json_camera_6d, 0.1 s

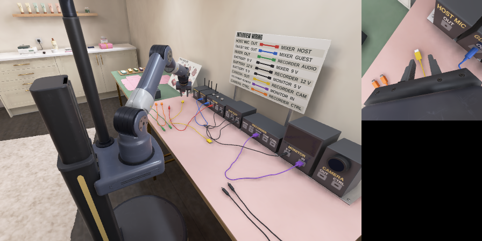R 28 -197 1391, 6 57 82, 99 6 -12, 35. Base. Camera 1429, -1 -86 -51
{"arm": {"position": [0.028, -0.197, 1.391], "rotation": [0.112, -0.820, 0.562, 0.992, 0.056, -0.116], "gripper": 0.035}, "base": [0.000, 0.000, 0.000]}

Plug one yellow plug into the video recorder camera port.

{"arm": {"position": [0.016, -0.193, 1.410], "rotation": [0.074, -0.825, 0.561, 0.996, 0.038, -0.076], "gripper": 0.035}, "base": [0.000, 0.000, 0.000]}
